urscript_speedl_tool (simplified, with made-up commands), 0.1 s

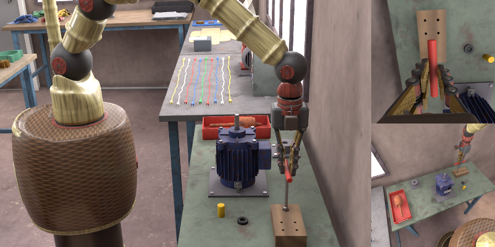R 243 616 1130, 0 100 1, -100 0 8, 13. Base. Camera 796, -2 39 92, 100 5 0

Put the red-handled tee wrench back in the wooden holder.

speedl(in_tool([-0.001, 0.002, 0.034, 0.00, 0.00, 0.00]), a=5)
rq_move(255)
set_base([0.000, 0.000, 0.00])
